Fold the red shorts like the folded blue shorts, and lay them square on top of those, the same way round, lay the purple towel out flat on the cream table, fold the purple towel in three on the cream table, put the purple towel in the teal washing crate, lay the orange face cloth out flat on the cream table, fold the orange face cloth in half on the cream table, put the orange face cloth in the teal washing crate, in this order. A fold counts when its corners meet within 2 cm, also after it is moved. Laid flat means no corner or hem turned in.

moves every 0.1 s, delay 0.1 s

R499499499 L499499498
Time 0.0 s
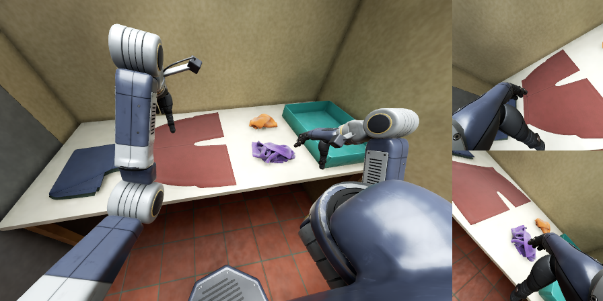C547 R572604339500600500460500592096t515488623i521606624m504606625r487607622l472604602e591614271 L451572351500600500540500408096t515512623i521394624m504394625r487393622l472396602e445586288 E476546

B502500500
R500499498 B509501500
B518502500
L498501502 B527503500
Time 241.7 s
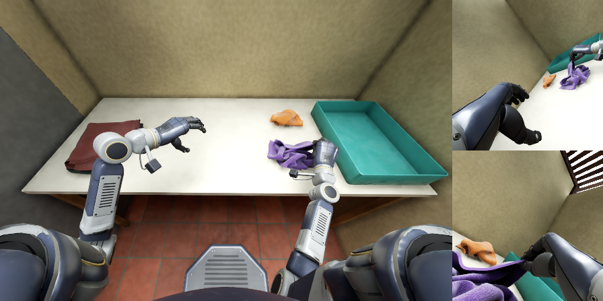C553 R593626352529553580518415550000t515541626i522553626m505551626r487547622l472549609e538635232 L469602338539585535438552441074t515497624i521409625m505409625r487409622l473407608e407625256 E500552

R497485501497499501500
R497485502497499501500
R497484501497499502500
R497485501496499502500
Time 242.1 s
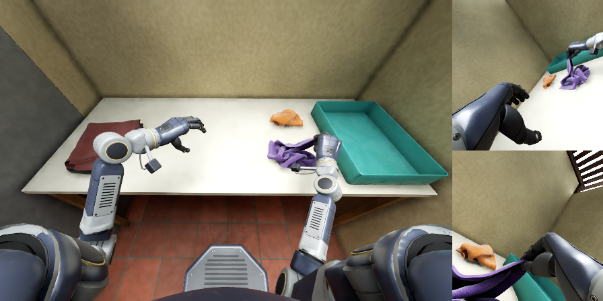C553 R592619353527556578518417554000t515541626i522553627m505551626r487547622l472549609e542636234 L469602338539585535438552441074t515497624i521409625m505409625r487409622l473407608e407625256 E500552

R496481501496499501500
R494472501496498501500
R490464501497496502500e534499512
R488462501498495501500
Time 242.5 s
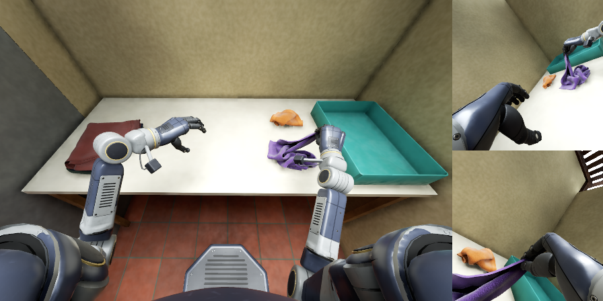C553 R589609354524562575518421559000t515541626i522553627m505551626r487547622l472549609e554636236 L469602338539585535438552441074t515497624i521409625m505409625r487409622l473407608e407625256 E500552

R485462502499494500500
R484462501500494500500
R481463501500494501500
R480464501500494500500
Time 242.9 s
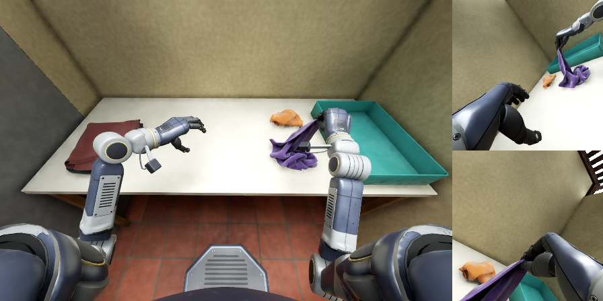C553 R582592355516563576513422562000t515542625i522553627m505551626r487547622l472549609e569633245 L469602338539585535438552441074t515497624i521409625m505409625r487409622l473407608e406625256 E500552

R479464501500494500500
R478464501499494500500
R477464500499494500500
R477465500500494500500e526475532
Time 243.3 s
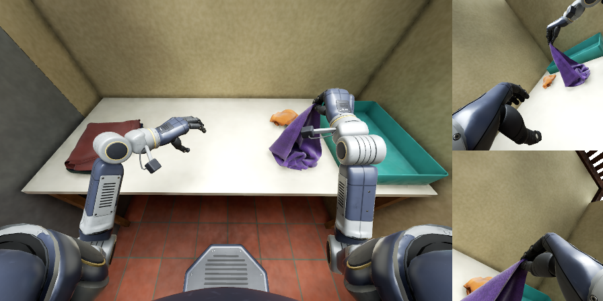C553 R572576356510564576507423564000t515542625i522553627m505551626r487547622l472549609e582624258 L469602338539585535438552441074t515497624i521409625m505409625r487409622l473407608e406625256 E500552

R476466499500494500500e523473532
R476467499500494500500e518472532 L500499498
R476467499500494500500e514471532
R476468499500494500500e510469532
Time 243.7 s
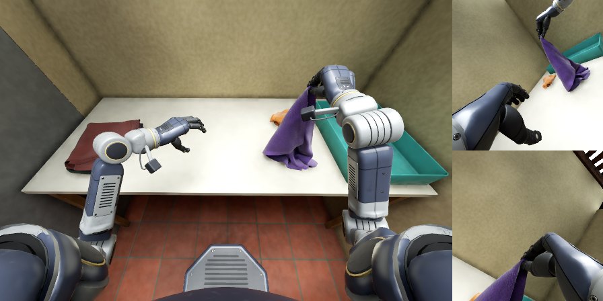C553 R560559357502564577501423564000t515542625i522553626m505551626r487547622l472549609e591612272 L469601337539585535438552442074t515497624i521409625m505409625r487409622l473407608e406625256 E500552

R475468498500494500500e507468531
R474469497500494500500
R474469497499494500500
R473470496499494500500
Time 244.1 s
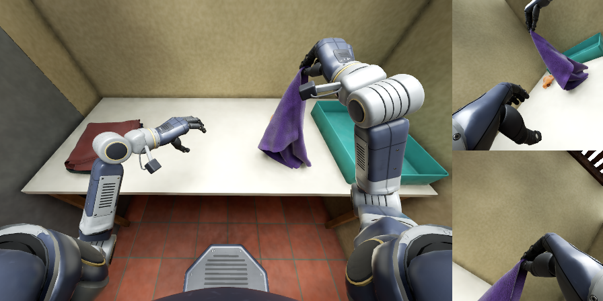C553 R549547356496565576496424565000t515542625i522553626m505551626r487547622l472549609e593597286 L469601337539585535438552441074t515497624i521409625m505409625r487409622l473407608e406625256 E500552

R472471496500494500500
R471471495500494500500
R471472495500495500500
R474475495500495501500
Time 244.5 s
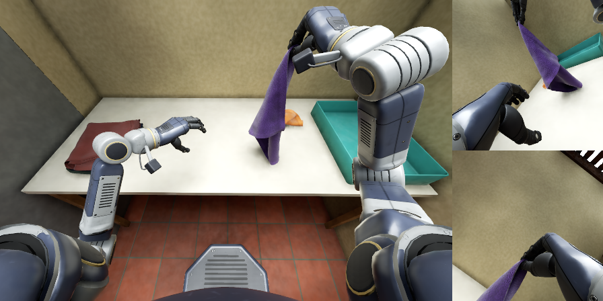C553 R536535355489566575490425565000t515542625i522553626m505551626r487547622l472549609e589583297 L469601337539585535438552441074t515497624i521409625m505409625r487409622l473407608e406625256 E500552

R477479496500495501500e491477513
R482483496500497500500
R486487496500498500500
R489490497500498500500
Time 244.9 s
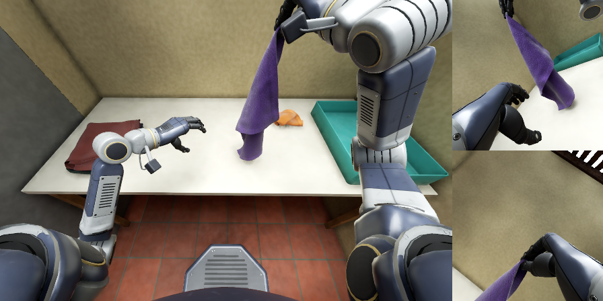C553 R527526354484566573486425565000t515542625i522553626m505551626r487547622l472549609e585574302 L469601337539585535438552441074t515497624i521409625m505409625r487409622l473407608e407625256 E500552

R493493498500498500500
hold
R499499498
hold
